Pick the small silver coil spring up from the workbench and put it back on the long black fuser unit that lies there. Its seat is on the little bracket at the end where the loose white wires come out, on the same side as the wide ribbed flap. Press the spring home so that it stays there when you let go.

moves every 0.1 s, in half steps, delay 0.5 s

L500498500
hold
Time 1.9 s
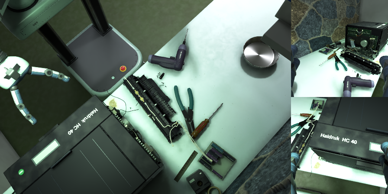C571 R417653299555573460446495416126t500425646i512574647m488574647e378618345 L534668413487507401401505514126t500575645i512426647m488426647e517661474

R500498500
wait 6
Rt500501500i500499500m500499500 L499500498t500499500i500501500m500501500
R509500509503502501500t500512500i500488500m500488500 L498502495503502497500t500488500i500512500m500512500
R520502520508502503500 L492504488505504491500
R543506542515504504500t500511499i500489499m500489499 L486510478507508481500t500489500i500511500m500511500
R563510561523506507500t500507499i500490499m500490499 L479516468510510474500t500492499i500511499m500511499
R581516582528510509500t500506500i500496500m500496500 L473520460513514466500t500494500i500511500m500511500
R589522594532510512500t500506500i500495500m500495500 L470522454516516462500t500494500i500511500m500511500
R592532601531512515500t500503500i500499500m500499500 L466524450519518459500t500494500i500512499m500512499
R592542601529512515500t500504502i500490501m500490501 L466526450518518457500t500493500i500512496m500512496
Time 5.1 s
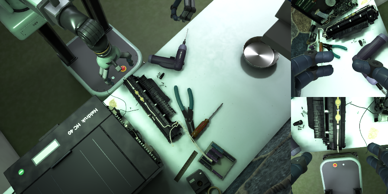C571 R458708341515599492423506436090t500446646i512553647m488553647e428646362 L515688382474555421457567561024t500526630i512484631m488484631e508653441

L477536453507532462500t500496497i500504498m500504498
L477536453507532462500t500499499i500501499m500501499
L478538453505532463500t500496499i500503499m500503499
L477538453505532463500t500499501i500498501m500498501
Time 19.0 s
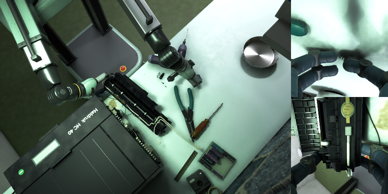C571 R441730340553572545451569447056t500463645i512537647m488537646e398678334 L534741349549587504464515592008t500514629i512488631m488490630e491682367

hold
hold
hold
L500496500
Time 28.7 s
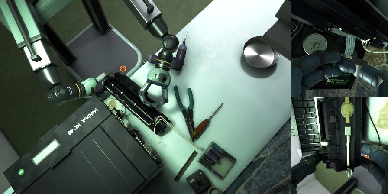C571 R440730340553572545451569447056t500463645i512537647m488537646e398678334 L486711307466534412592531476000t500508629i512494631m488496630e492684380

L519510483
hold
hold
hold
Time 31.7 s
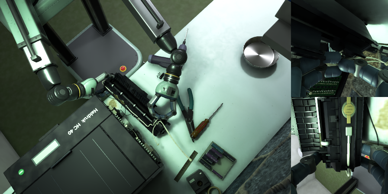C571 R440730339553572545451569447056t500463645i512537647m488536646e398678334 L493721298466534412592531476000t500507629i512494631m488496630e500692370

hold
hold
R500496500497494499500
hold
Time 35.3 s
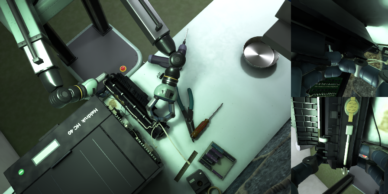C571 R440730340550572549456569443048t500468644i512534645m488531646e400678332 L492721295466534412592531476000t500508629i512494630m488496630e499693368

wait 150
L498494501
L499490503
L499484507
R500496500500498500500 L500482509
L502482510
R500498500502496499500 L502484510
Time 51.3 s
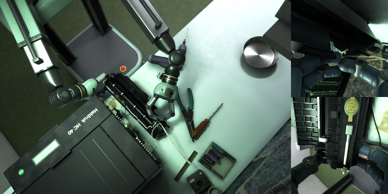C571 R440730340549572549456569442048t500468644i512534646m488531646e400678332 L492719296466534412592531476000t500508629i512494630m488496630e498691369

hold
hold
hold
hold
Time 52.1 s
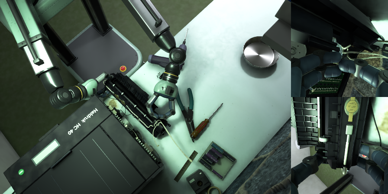C571 R440730340549572550457569442048t500468644i512534646m488531646e400678331 L492718297466534412592531476000t500508629i512494630m488496630e498690370

hold
hold
R500496500501500502500
hold
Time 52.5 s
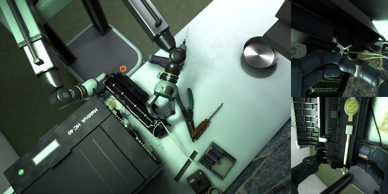C571 R440730340549572550458569442048t500468644i512534646m488531646e400678331 L492718297466534412592531476000t500508629i512494630m488496630e498690370

hold
L502502499
L504508498
L505512496
L505514496
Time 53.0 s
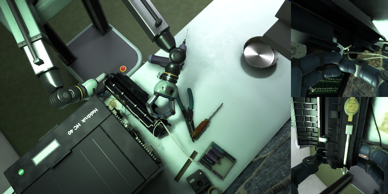C571 R440730340549572550458569442048t500468644i512534646m488531646e400678331 L492718297466534412592531476000t500508629i512494630m488496630e498690370

L502512495
L502510495
L502506495
L502504495
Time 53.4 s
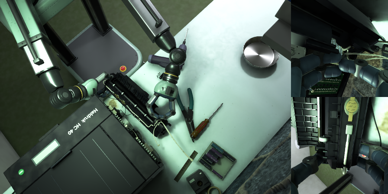C571 R440730340549572550457569442048t500468644i512534646m488531646e400678331 L492719297466534412592531476000t500508629i512494630m488496630e499691370

L503502497
hold
hold
hold
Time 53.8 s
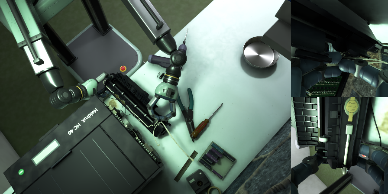C571 R440730340549572550457569442048t500468644i512534646m488531646e400678331 L493721296466534412592531476000t500507629i512494630m488496630e499692369

hold
hold
hold
hold
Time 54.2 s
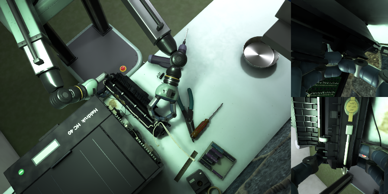C571 R440730340549572550457569442048t500468644i512534646m488531646e400678331 L493721296466534412592531476000t500507629i512494630m488496630e500693368

hold
hold
hold
hold
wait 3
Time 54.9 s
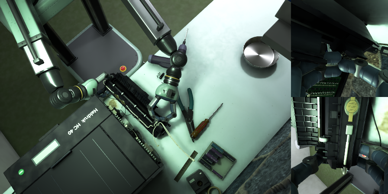C571 R440730340549572550457569442048t500468644i512534646m488531646e400678331 L493721296466534412592531476000t500507629i512494630m488496630e500693368

hold
hold
hold
hold
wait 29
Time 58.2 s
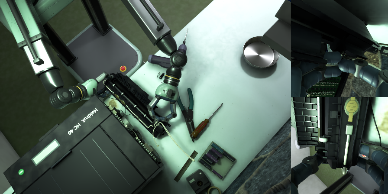C571 R440730340549572550457569442048t500468644i512534646m488531646e400678331 L493721296466534412592531476000t500507629i512494630m488496630e500693368

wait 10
L499498498
hold
L498498496
L498498496
L498500496
hold
hold
L500498500
hold
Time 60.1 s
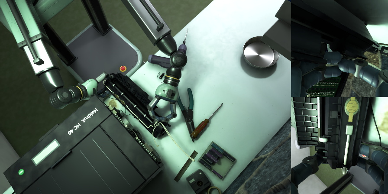C571 R440730340549572550457569442048t500468644i512534646m488531646e400678331 L493721295466534412592531476000t500507629i512494630m488496630e500693368

hold
hold
hold
hold
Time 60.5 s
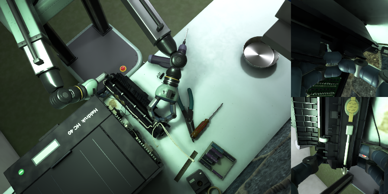C571 R440730340549572550457569442048t500468644i512534646m488531646e400678331 L493721295466534412592531476000t500507629i512494630m488496630e500693368

hold
hold
hold
hold
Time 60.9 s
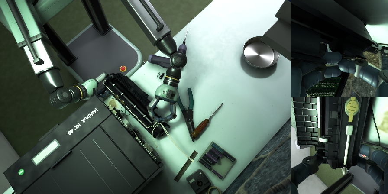C571 R440730340549572550457569442048t500468644i512534646m488531646e400678331 L493721295466534412592531476000t500507629i512494630m488496630e500693368

hold
hold
hold
hold
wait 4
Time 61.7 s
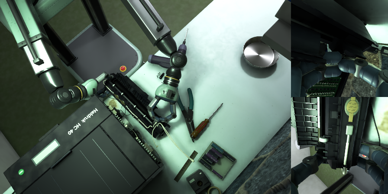C571 R440730340549572550457569442048t500468644i512534646m488531646e400678331 L493721295466534412592531476000t500507629i512494630m488496630e500693368

hold
hold
hold
hold
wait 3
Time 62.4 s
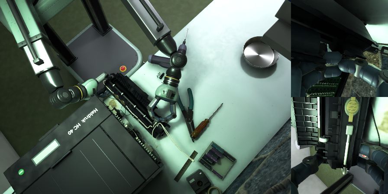C571 R440730340549572550457569442048t500468644i512534646m488531646e400678331 L493721295466534412592531476000t500507629i512494630m488496630e500693368

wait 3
L499496498
L497494497
L497492497
L497492497
hold
R500498500500496500500
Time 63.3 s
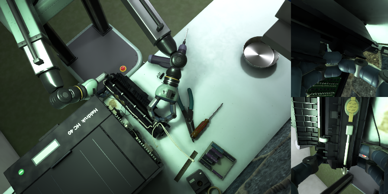C571 R440730340549572550457569442048t500468644i512534646m488531646e400678331 L493721295466534412592531476000t500507629i512494630m488496630e500693368

L499500498
L500502500
R501496502 L500504500
L500504500
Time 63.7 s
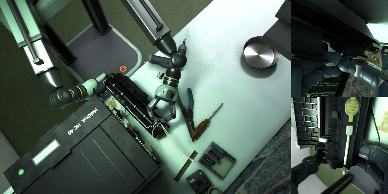C571 R440730340549572550457569442048t500468644i512534646m488531646e400678331 L493720294466534412592531476000t500507629i512494630m488496630e499692367

L500504500
hold
hold
hold
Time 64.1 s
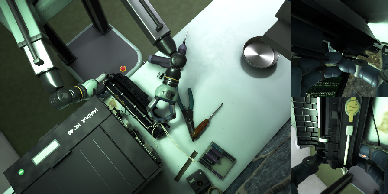C571 R440730339548572550457569442048t500468644i512534646m488531646e400678331 L493720294466534412592531476000t500507629i512494630m488496630e499692367

Lt500498499m500501499
Lt500497499i500503499m500502499
hold
hold
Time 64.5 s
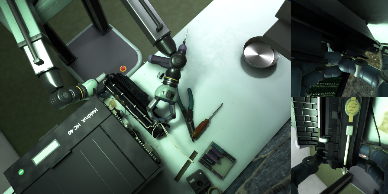C571 R440730340548572550457569442048t500468644i512534646m488531646e401678331 L493721294466534412592531476000t500507629i512494630m488496630e499693367

hold
hold
Li500504499
hold
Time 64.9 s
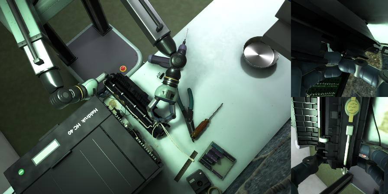C571 R440730340548572550457569442048t500468644i512534646m488531646e401678331 L493721294466534412592531476000t500507629i512494630m488496629e499693367

hold
hold
hold
hold
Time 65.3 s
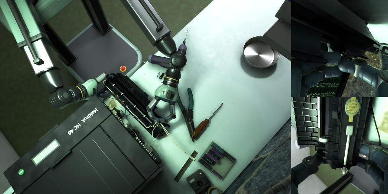C571 R440730340548572550457569442048t500468644i512534646m488531646e401678331 L493721294466534412592531476000t500507629i512494630m488497629e499693367

hold
hold
hold
hold
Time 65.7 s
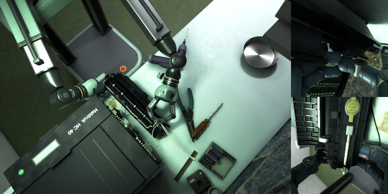C571 R440730340548572550457569442048t500468644i512534646m488531646e401678331 L493721294466534412592531476000t500507629i512494630m488497629e499693367

hold
hold
hold
hold
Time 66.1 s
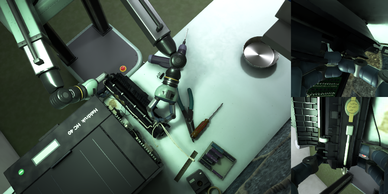C571 R440730340548572550457569442048t500468644i512534646m488531646e401678331 L493721294466534412592531476000t500507629i512494630m488497629e499693367

hold
hold
hold
hold
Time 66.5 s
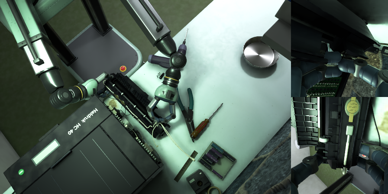C571 R440730340548572550457569442048t500468644i512534646m488531646e401678331 L493721294466534412592531476000t500507629i512494630m488497629e499693367

hold
hold
hold
hold
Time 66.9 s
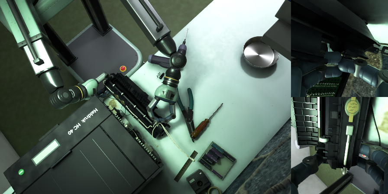C571 R440730340548572550457569442048t500468644i512534646m488531646e401678331 L493721294466534412592531476000t500507629i512494630m488497629e499693367

hold
hold
hold
hold
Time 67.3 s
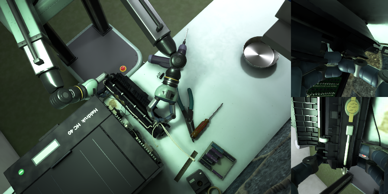C571 R440730340548572550457569442048t500468644i512534646m488531646e401678331 L493721294466534412592531476000t500507629i512494630m488497629e499693367

hold
hold
hold
hold
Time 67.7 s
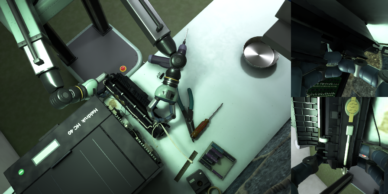C571 R440730340548572550457569442048t500468644i512534646m488531646e400678331 L493721294466534412592531476000t500507629i512495630m488497629e499693367

hold
hold
hold
hold
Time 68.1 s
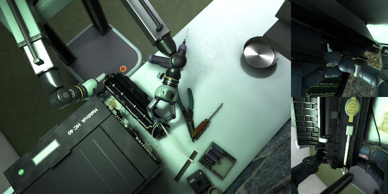C571 R440730340548572550457569442048t500468644i512534646m488531646e400678331 L493721294466534412592531476000t500507629i512495630m488497629e499693367

hold
hold
hold
hold
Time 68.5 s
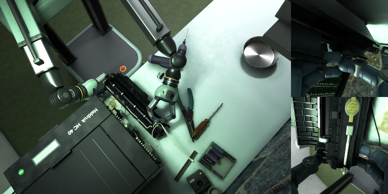C571 R440730340548572550457569442048t500468644i512534646m488531646e400678331 L493721294466534412592531476000t500507629i512495630m488497629e499693367

hold
hold
hold
hold
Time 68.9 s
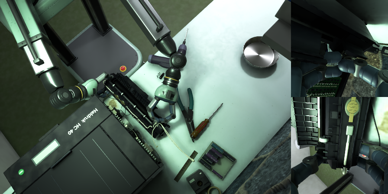C571 R440730340548572550457569442048t500468644i512534646m488531646e400678331 L493721294466534412592531476000t500507629i512495630m488497629e499693367

hold
hold
hold
hold
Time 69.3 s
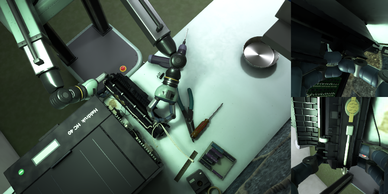C571 R440730340548572550457569442048t500468644i512534646m488531646e400678331 L493721294466534412592531476000t500507629i512495630m488497629e499693367

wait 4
L500502500
hold
L501504502
hold
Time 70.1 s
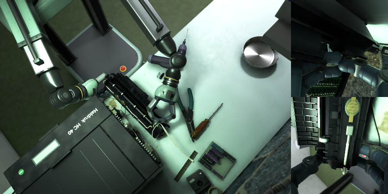C571 R440730340548572550457569442048t500468644i512534646m488531646e400678331 L493721294466534412592531476000t500507629i512495630m488497629e499693367

hold
hold
hold
hold
hold
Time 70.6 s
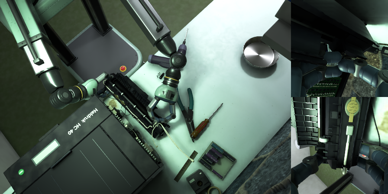C571 R440730340548572550457569442048t500468644i512534646m488531646e400678331 L493722295466534412592531476000t500507629i512495630m488497629e499693367

hold
hold
hold
hold
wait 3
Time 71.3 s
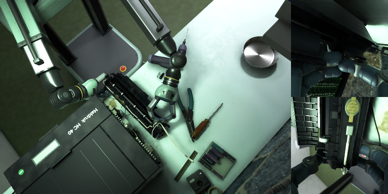C571 R440730340548572550457569442048t500468644i512534646m488531646e400678331 L493722295466534412592531476000t500507629i512495630m488497629e499693367

hold
hold
hold
hold
hold
hold
hold
hold
hold
hold
hold
hold
hold
hold
hold
hold
hold
hold
hold
hold
hold
hold
hold
hold
Ri500470492m500474493
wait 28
L499504498
R500496500502496499500
hold
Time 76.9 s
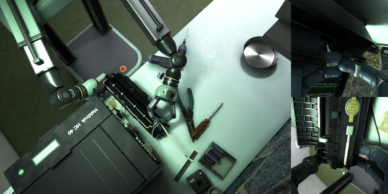C571 R440730340548572550457569442048t500468644i512534646m488531646e401678331 L493722295466534412592531476000t500507629i512495630m488497629e499693367

hold
R502498499500496500500
L502506499
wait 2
L500506500
L500508500
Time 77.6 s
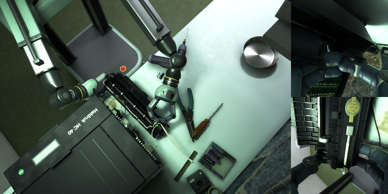C571 R440730340548572550457569442048t500468644i512534646m488531646e401678330 L493722295466534412592531476000t500507629i512495630m488497629e499693367

hold
hold
hold
hold
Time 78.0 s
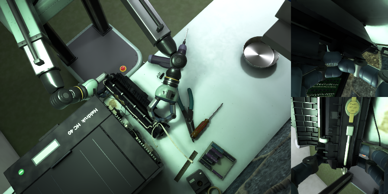C571 R440730340548572550457569442048t500468644i512534646m488531646e401678330 L493722295466534412592531476000t500507629i512495630m488497629e500693367

R502496499
hold
hold
hold
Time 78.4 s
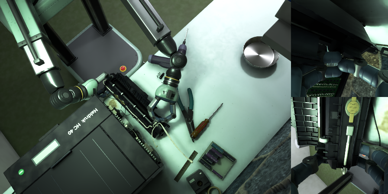C571 R440730340548572550457569442048t500468644i512534646m488531646e401678330 L493722295466534412592531476000t500507629i512495630m488497629e500694368

hold
hold
hold
hold
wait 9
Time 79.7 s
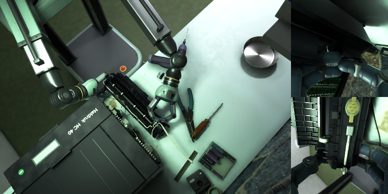C571 R440730340548572550457569442048t500468644i512534646m488531646e401678331 L493722295466534412592531476000t500507629i512495630m488497629e500694368

hold
hold
hold
hold
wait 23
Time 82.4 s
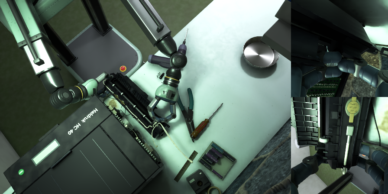C571 R440730340548572550457569442048t500468644i512534646m488531646e401678331 L493722295466534412592531476000t500507629i512495630m488497629e500694368

hold
hold
hold
hold
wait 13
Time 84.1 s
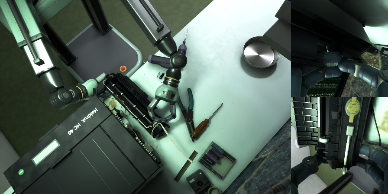C571 R440730340548572550457569442048t500468644i512534646m488531646e401678331 L493722295466534412592531476000t500507629i512495630m488497629e500694368

hold
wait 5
L499504498
L500502500i500503499
Lt500500499i500500499m500498500
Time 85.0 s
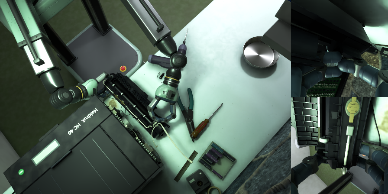C571 R440730340548572550457569442048t500468644i512534646m488531646e401678331 L493722295466534412592531476000t500507629i512495630m488497629e500694368

Lt500505500i500495500m500493501
Lt500508500i500492500m500490501
Lt500508501i500491501m500491501
Lt500507502i500491502
L499500498t500506502i500493502
Li500494502
L499500498i500495502
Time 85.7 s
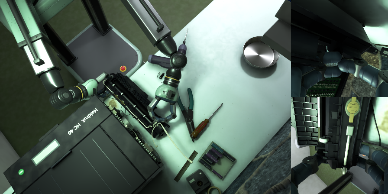C571 R440730340548572550457569442048t500468644i512534646m488531646e401678331 L493722295466534412592531476000t500508628i512494630m488495630e500694368

L501496502
L502490505i500496503
L505484515i500497503
L508476523t500500501i500501501
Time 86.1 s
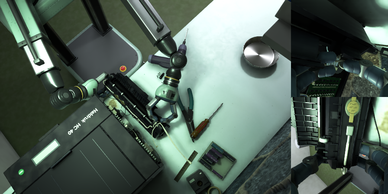C571 R440730340548572550457569442048t500468644i512534646m488531646e401678330 L493722295466534412592531476011t500515629i512487629m488487631e500694368

L508474527t500498500i500504499
L508474527
Lt500498499
L502488510
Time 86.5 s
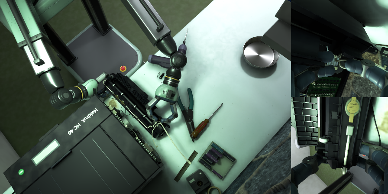C571 R440730339548572550457569442048t500468644i512534646m488531646e401678330 L493722295466534412592531476016t500518630i512482632m488486631e500693368

hold
hold
hold
hold
